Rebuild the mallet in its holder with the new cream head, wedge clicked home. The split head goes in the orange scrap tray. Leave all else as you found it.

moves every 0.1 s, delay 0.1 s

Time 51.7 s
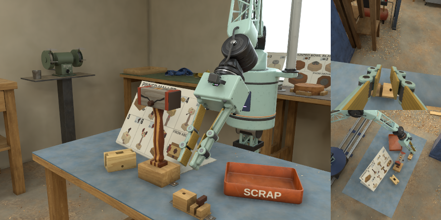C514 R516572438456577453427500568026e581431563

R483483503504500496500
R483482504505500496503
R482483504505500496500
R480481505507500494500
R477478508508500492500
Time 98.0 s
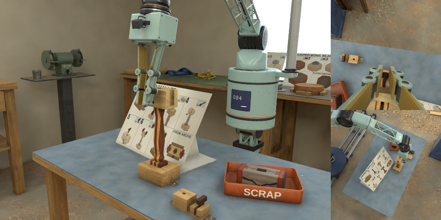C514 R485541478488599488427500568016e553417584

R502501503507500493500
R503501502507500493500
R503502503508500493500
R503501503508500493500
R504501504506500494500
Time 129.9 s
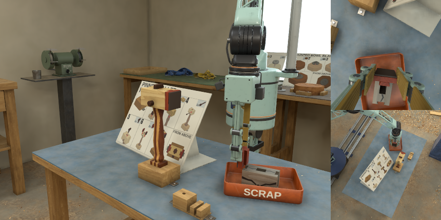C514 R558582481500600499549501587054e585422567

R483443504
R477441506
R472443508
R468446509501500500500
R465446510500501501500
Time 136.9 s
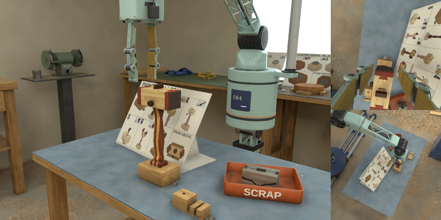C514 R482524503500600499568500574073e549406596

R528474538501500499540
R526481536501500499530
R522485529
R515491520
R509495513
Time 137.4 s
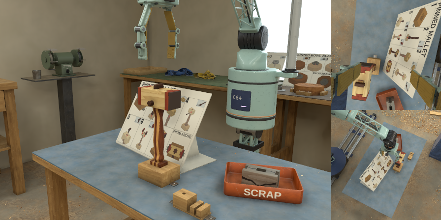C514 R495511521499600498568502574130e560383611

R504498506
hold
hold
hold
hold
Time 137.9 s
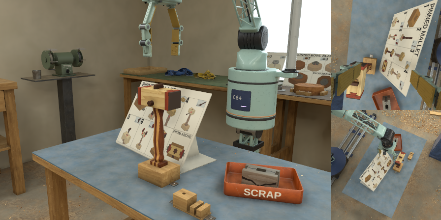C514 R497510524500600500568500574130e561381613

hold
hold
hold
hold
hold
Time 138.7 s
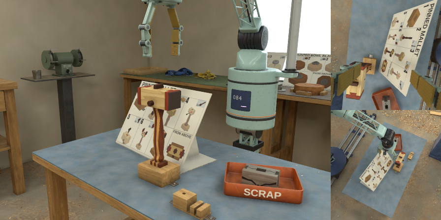C514 R497510524500600500568500574130e561381613

done
